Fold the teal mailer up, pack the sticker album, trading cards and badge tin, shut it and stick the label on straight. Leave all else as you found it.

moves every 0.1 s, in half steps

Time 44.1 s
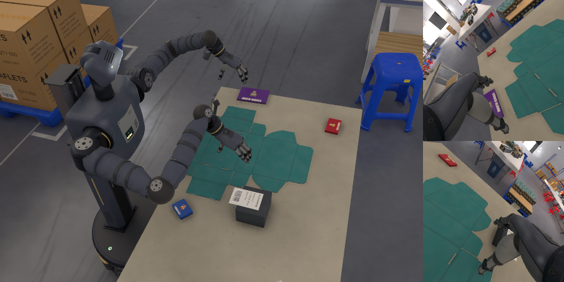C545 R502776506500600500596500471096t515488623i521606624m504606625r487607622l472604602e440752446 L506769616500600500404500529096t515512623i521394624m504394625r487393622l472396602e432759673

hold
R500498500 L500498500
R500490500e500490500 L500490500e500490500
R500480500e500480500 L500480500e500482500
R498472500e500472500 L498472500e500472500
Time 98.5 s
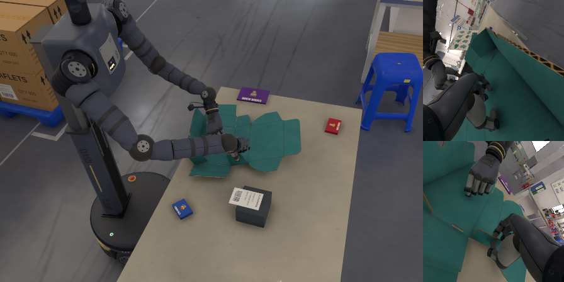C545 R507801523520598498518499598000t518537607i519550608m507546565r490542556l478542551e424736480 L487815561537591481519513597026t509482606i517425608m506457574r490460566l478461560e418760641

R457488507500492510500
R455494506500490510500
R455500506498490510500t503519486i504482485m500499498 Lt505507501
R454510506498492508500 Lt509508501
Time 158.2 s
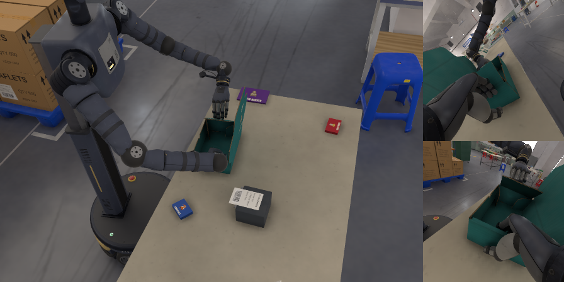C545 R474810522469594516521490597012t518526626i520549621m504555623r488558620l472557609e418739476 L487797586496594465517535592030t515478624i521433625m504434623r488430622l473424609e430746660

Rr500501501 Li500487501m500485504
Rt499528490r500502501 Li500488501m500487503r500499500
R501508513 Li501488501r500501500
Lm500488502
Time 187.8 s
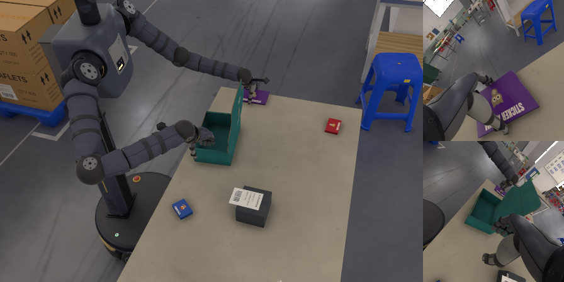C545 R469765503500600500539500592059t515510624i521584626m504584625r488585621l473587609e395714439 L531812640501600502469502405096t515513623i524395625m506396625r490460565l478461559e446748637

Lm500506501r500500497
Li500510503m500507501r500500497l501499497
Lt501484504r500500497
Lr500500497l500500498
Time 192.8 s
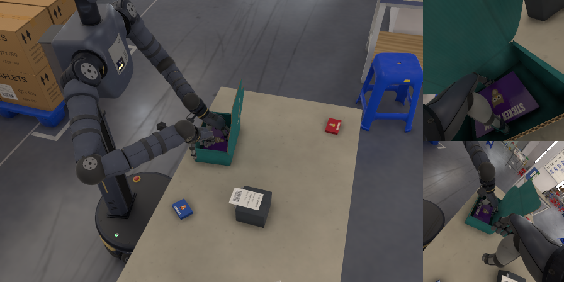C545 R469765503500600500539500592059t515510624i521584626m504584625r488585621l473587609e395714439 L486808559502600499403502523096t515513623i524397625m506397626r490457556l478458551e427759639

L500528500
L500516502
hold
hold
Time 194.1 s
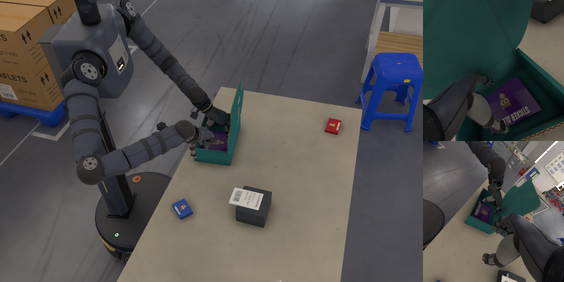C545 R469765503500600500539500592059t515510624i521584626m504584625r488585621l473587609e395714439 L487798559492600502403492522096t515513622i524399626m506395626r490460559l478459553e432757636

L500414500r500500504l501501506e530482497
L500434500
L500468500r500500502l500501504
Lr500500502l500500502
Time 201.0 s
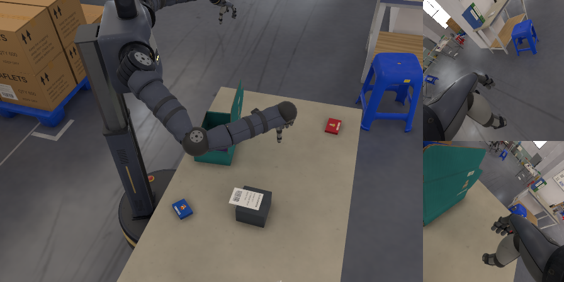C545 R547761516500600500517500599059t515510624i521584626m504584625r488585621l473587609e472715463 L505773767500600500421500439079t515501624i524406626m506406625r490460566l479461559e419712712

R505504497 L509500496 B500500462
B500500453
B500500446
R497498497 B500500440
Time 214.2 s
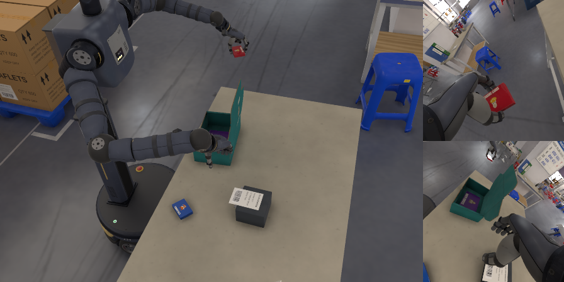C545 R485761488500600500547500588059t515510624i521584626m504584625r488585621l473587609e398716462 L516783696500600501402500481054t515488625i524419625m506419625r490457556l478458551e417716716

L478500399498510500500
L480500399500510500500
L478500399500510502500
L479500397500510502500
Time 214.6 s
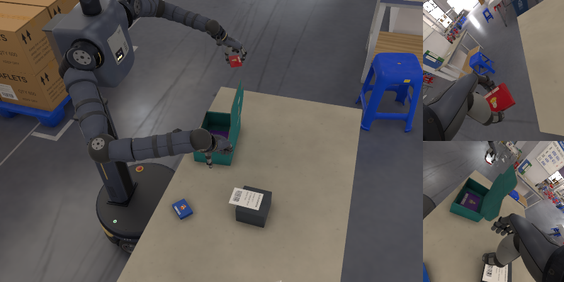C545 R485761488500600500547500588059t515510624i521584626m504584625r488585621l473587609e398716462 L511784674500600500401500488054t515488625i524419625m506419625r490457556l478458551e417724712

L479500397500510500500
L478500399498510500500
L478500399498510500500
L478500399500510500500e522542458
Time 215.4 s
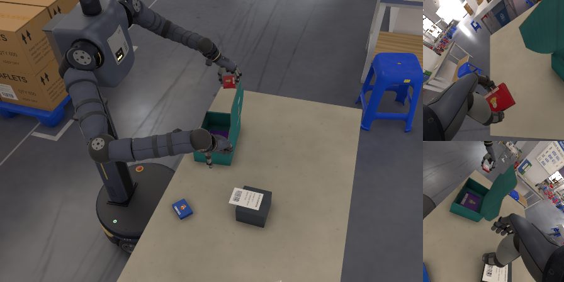C545 R485761488500600500547500588059t515510624i521584626m504584625r488585621l473587609e398716462 L501783630500600500400500502054t515488625i524419625m506419625r490457556l478458551e425743693

L478500399500510500500e523538436
L478500399498510500500e523534434
L478500399498510500500
L478500399500510500500
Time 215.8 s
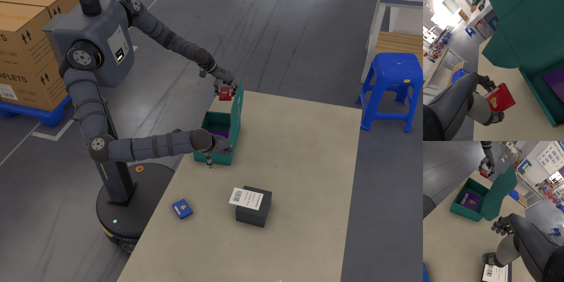C545 R485761488500600500547500588059t515510624i521584626m504584625r488585621l473587609e398716462 L497784610500600500400500509054t515488625i524419625m506419625r490457556l478458551e430751678

L478498399500510500500
L478498399500510500500
L478500399500508500500
L478502399500508500500
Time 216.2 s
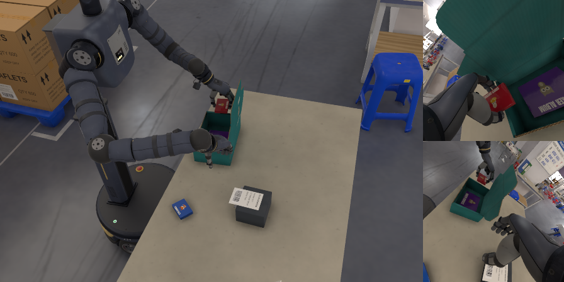C545 R485761488500600500547500588059t515510624i521584626m504584625r488585621l473587609e398716462 L492783585500600500401500517054t515488625i524419625m506419625r490457556l478458551e434756661

L479508403500510500500e515506427
L481514414500510500500e510502439
L489510448
L495504485498502500500
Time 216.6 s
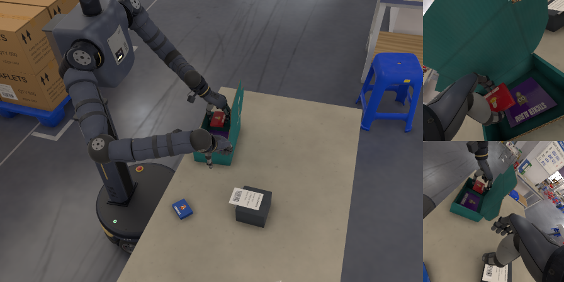C545 R485761487500600500547500588059t515510624i521584626m504584625r488585621l473587609e398716462 L488786568500600501403500523054t515488625i524419625m506419625r490457556l478458551e436757647

hold
hold
hold
hold
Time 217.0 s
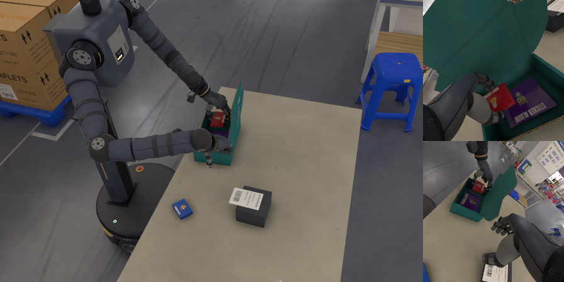C545 R485761488500600500547500588059t515510624i521584626m504584625r488585621l473587609e398716462 L488786568500600500403500523054t515488625i524419625m506419625r490457556l478458551e436757648

L500528498
L500558500
L498572502
L500566502
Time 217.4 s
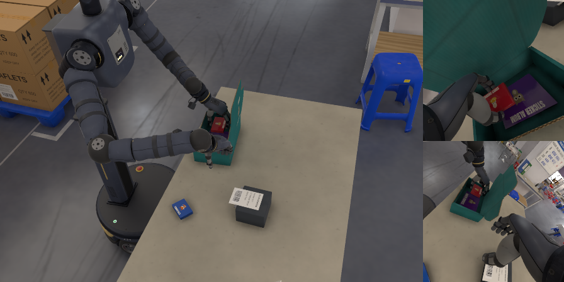C545 R485761488500600500547500588059t515510624i521584626m504584625r488585621l473587609e398716462 L488796568500600500403500523054t515488625i524419625m506419625r490457556l478458551e433758648

L498554502500502500500
L500542500
L500534500
L500530500e500500500
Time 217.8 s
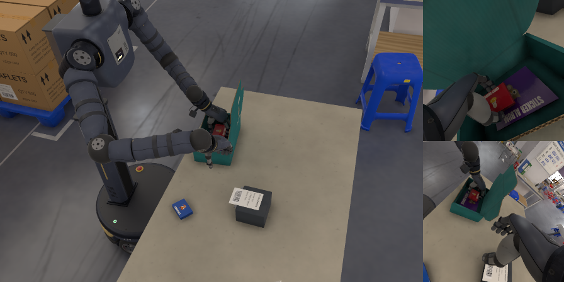C545 R485761488500600500547500588059t515510624i521584626m504584625r488585621l473587609e398716462 L488805568500600500403500524054t515488625i524419625m506419625r490457556l478458551e430760648

L500518502
hold
hold
hold
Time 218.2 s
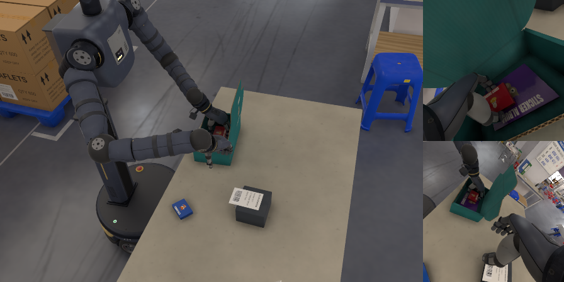C545 R485761488500600500547500588059t515510624i521584626m504584625r488585621l473587609e398716462 L488808568500600500403500524054t515488625i524419625m506419625r490457556l478458551e431760648

hold
Lt501491499i500504500m500506499
Lt500497500i500501500m500502500
Lt500501500i500499500m500499500
Lt500502500i500498500m500498500
Lt500503500i500496500m500496500
Lt500504500i500495500m500496500
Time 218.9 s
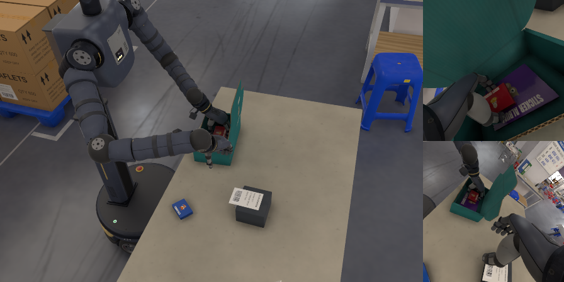C545 R485761488500600500547500588059t515510624i521584626m504584625r488585621l473587609e398716462 L488808568500600500403500524058t515490625i524417626m507417626r490457556l478458551e431760648

Li500497500m500496500r500502504l500502504
Lr500501503l500501503
L500496500r500502507l501502506
L500482500r500501504l500500503
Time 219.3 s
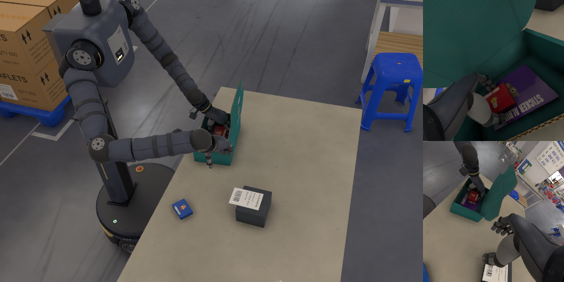C545 R485761488500600500547500588059t515510624i521584626m504584625r488585621l473587609e398716462 L488808568500600500403500524065t515493625i524414626m507413625r490458560l478460554e431760648

L500464500r500500504l500500503
L500440500r500500502l500500502
L500420500r500500502
L500406500r500500502
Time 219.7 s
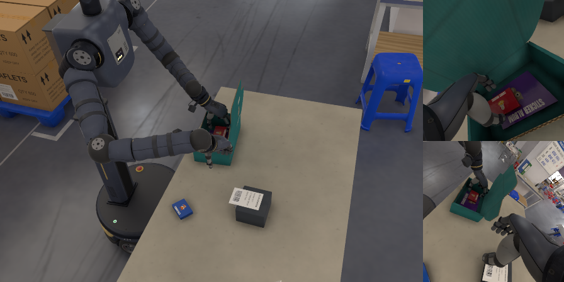C545 R485761488500600500547500588059t515510624i521584626m504584625r488585621l473587609e398716462 L488796568500600500403500524065t515493625i524414626m507413625r490459564l478460558e433758649

L500408500r500500502l501500501e528486492
L498442500r500501501e522488495
Lr500501501
Ll500501501
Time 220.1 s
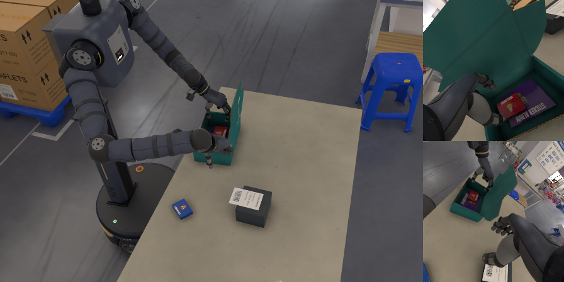C545 R485761488500600500547500588059t515510624i521584626m504584625r488585621l473587609e398716462 L488783568500600500403500524065t515493625i524414626m507413625r490460566l479460559e437756648

hold
L497500503
L476498525500508500500
L454496549500518500500
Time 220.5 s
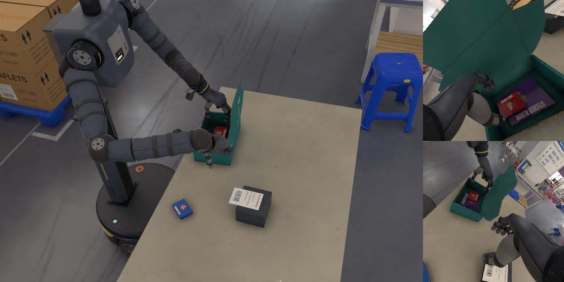C545 R485761487500600500547500588059t515510624i521584626m504584625r488585621l473587609e398716462 L487783569500600500403500524065t515493625i524414626m507413625r490460566l478461560e436757650

L441496560500522500500
L443494559500522500500
L465498535500514500500
L490500510
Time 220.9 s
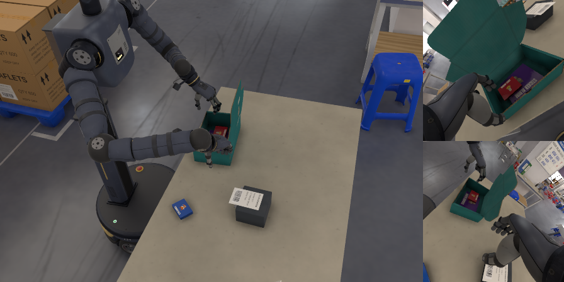C545 R485761488500600500547500588059t515510624i521584626m504584625r488585621l473587609e398716462 L476782581501600500408501539065t515493625i524414626m507413625r490460566l478461560e430756666

hold
L502500498
B501500500
B508500500
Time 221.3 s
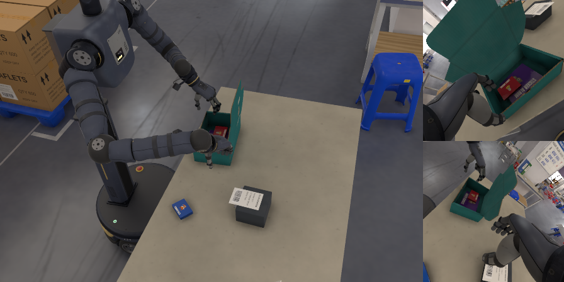C545 R485761487500600500547500588059t515510624i521584626m504584625r488585621l473587609e398716462 L475782581500600500408500540065t515493625i524414626m507413625r490460566l478461560e430756666

B518500500
B522500500
B516500501
hold
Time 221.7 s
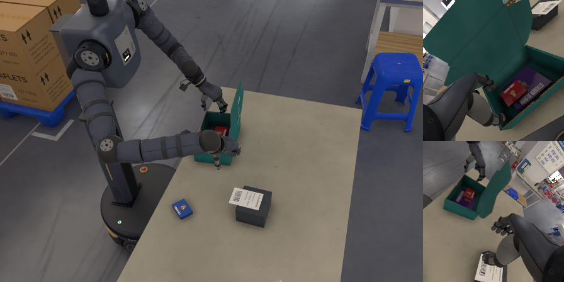C545 R493762485500600500547500588059t515510624i521584626m504584625r488585621l473587609e405716460 L484783579500600500408500540065t515493625i524414626m507413625r490460566l478461560e438756664

hold
hold
hold
hold
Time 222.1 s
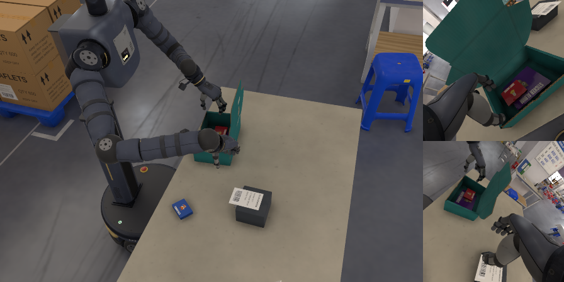C545 R491761486501600500547500588059t515510624i521584626m504584625r488585621l473587609e406716460 L482782580501600500408501539065t515493625i524414626m507413625r490460566l478461560e437756664

hold
hold
hold
hold
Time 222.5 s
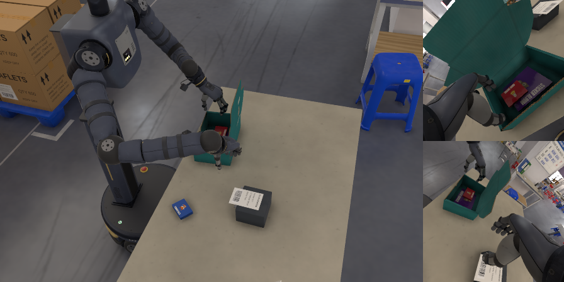C545 R492761486500600500547500588059t515510624i521584626m504584625r488585621l473587609e406716460 L483782579500600500408500539065t515493625i524414626m507413625r490460566l478461560e438756664

R498500500500502500500 L501496506500502500500m500501500
R491510496500516500500t500491500i500509500m500509500r500508500l500505499 L512484538500514500500t500498500i500501500
R481518492500530500500t500483500i500517500m500517500r500513500l500512496 L523470571500528500500t500493500i500503500m500504500r500500498l501500499
R473518492500536500500t500482499i500517499m500518500r500517500l500513495 L523460589500534500500t500499500i500501500m500501500r499500500l501500500
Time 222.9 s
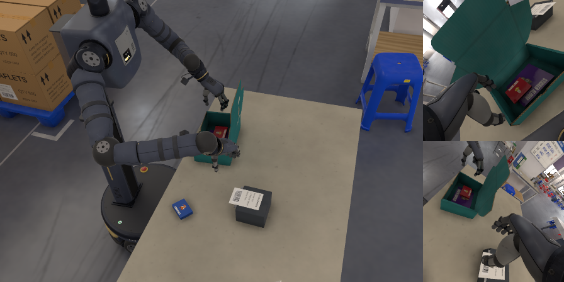C545 R490763485500600500557500582076t515502625i521593626m504592625r488592621l472592608e401716458 L485779587500600500413500549062t515491625i524414626m507414626r490460566l479461559e439752674

R471516493500538500500i500510499m500511500l500510496 L520458593500536500500t500495500i500503500m500504500r500500499l500500499
R471520491500538500500r500507500l500506497 L522460591500536502500t500501500i500501500m500500499r500500501l500500501
R474522488500538500500 L525460590500534502500
R476522488500538500500 L525460588500534502500i500499500m500499500
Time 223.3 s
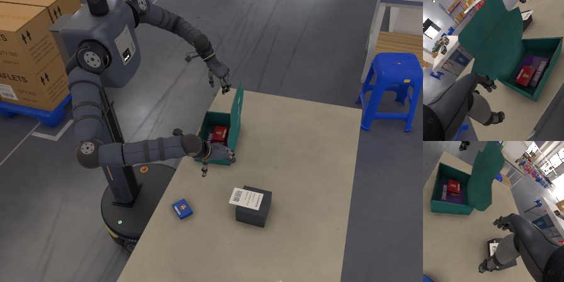C545 R484768483500600500578500563096t515490624i521603625m504603625r488604621l472602604e389714455 L490770607500600500429500570058t515489625i524416626m507416625r490460566l479461560e439734696

R476520490500538500500 L522462581500532500500
R473520492500536500500 L513476552500520500500
R473520492500536500500
R474520490500538500500
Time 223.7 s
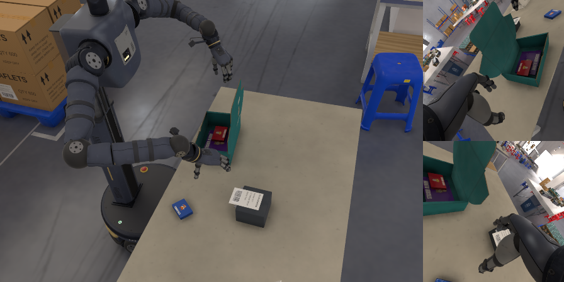C545 R479772481500600500592500539096t515490624i521603625m504603625r488604621l472603603e381711453 L493765619500600500440500580059t515490625i524416626m507416625r490460566l479461560e438722706

R474520488500538500500
R474520488500538500500
R475520492500538500500
R475520492500538500500
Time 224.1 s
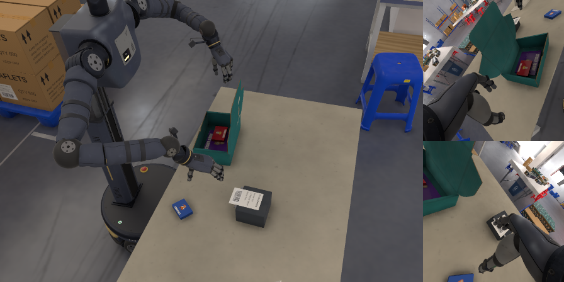C545 R473776479500600500599500511096t515490624i521603625m504603625r488604621l472603603e375709452 L493765618500600500440500580059t515490625i524416626m507416625r490460566l479461560e438722706

R474520490502538500500
R474520490500538500500
R474520490500538500500
R476520490500538500500
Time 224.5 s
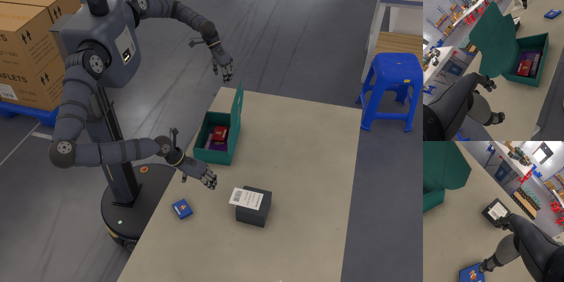C545 R467781477500600500599500483096t515490624i521603625m504603625r488604621l472603603e371709452 L493765618500600500440500580059t515490625i524416626m507416625r490460566l479461560e438722706

R476520490500538500500
R475522492500538500500
R476520490500538500500
R474520490500538500500
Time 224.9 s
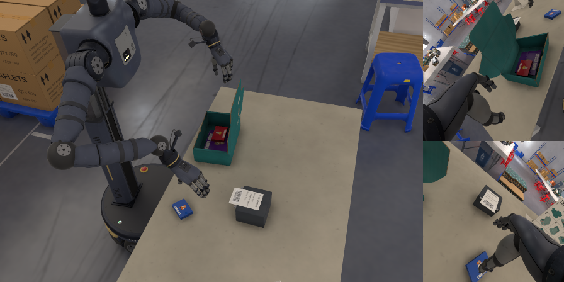C545 R462785475500600500590500456096t515490624i521603625m504603625r488604621l472603603e369712454 L493765618500600500440500580059t515490625i524416626m507416625r490460566l479461560e438722706

R474520490500538500500e499512504
R475520492500536500500
R475520492500536500500
R473522492500538502500
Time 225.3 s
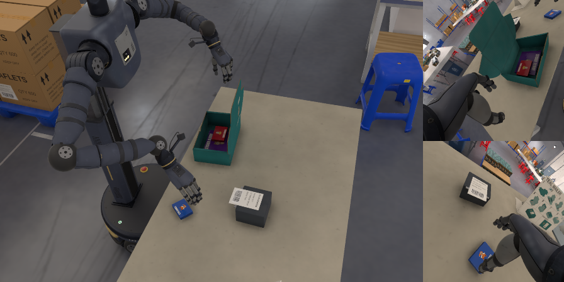C545 R457789472501600500574499433096t515490624i521603625m504603625r488604621l472603603e369715455 L493765618500600500440500580059t515490625i524416626m507416625r490460566l479461560e438722706

R474522490500538502500
R476522490500536500500
R477528493500532500500
R487548495500520500500
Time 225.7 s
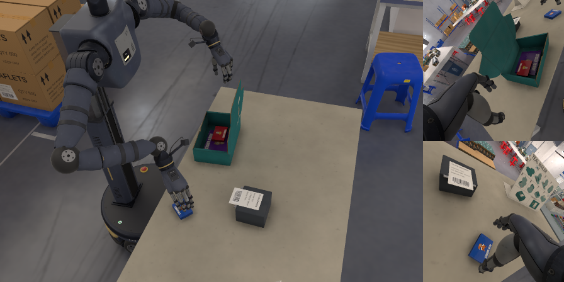C545 R451795471500600500553500415096t515490624i521603625m504603625r488604621l472603603e368721457 L493765618500600500440500580059t515490625i524416626m507416625r490460566l479461560e438722706

R496564499
R500546500
R500516500
hold
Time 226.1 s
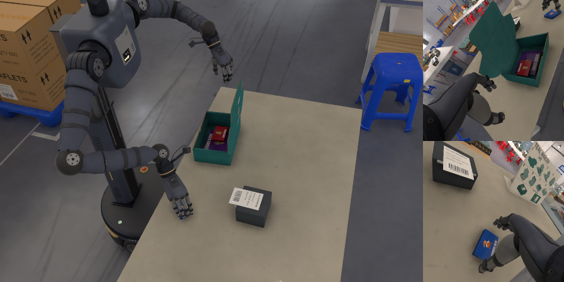C545 R451804470500600500551500414096t515490624i521603625m504603625r488604621l472603603e369727460 L493765618500600500440500580059t515490625i524416626m507416625r490460566l479461560e438722706

hold
hold
R500516500
R500532500
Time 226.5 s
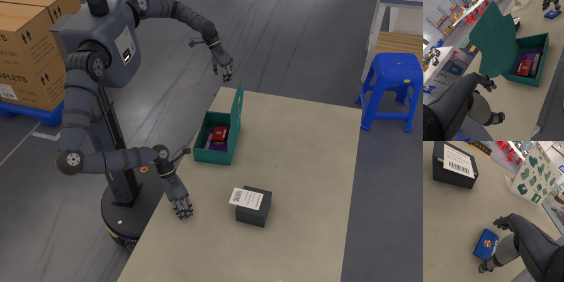C545 R451806470500600500551500414096t515490624i521603625m504603625r488604621l472603603e369727461 L493765618500600500440500580059t515490625i524416626m507416625r490460566l479461560e438722706

R498538500
R498532500
R500520502
hold
